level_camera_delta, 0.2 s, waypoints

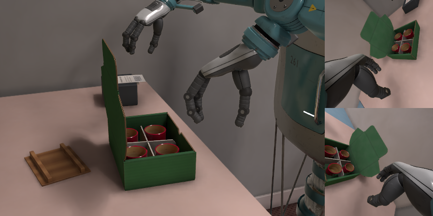R -59 291 1102, -26 97 -1, -71 -19 -68, 58, tips 15 11 124, 21 83 126, 4 84 125. L 102 302 669, -5 98 -19, 95 -1 -32, 58, tips 15 -10 125, 21 -83 125, 4 -84 125. Base. Camera 525, 0 39 92, 100 0 0

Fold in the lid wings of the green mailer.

R493493498502483519501t500499500i500500500m500500500 L479501505491520513501t500501500i500500500
